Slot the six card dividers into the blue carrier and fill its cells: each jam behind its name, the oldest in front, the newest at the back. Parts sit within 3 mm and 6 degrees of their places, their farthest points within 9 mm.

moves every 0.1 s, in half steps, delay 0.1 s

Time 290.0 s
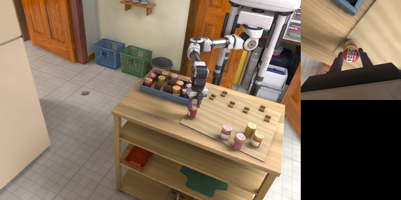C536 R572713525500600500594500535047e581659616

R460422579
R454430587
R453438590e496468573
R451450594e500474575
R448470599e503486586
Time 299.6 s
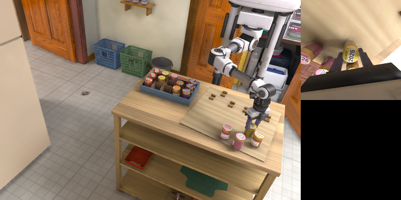C536 R646717491500600500594500535048e605658571

R499402502e501446503
R493396506e499444506
R482412514e490458515
R455446534e472472535
R431470551e452490559
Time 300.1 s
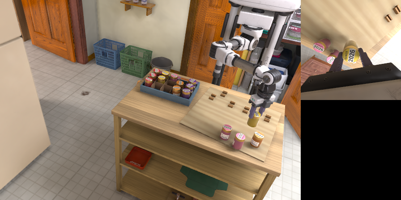C536 R644696493500600500594500535048e603647574

R413488567e441498578
R407494571e441498587
R403498573
R406496573
R406496573e459508587
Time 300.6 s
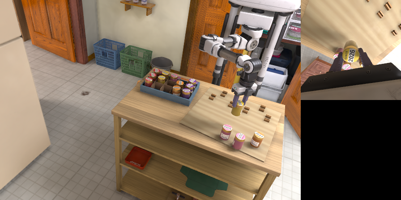C536 R622694510500600500594500535048e588648595

R404496572e464502589
R404496572e470500592
R406496573e475502590
R406496573e481504582
R406496573e486502582
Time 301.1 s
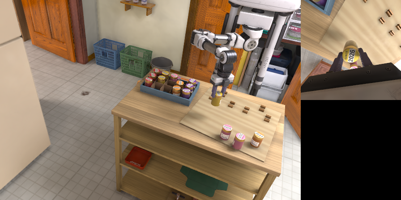C536 R598693528500600500594500535048e581649618

R406496573e490502577
R404496572e493504574
R404496572e496508569
R404498572e500504566
R406496573e501502558
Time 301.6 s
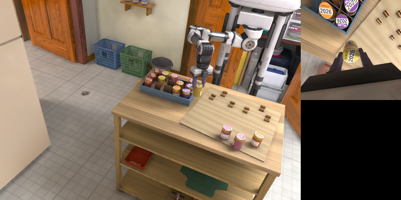C536 R574693546500600500594500535048e579650636

R406496573e504502557
R406494573e505502551
R404496572e505500545
R404496572e505498536
R404498572e507494532
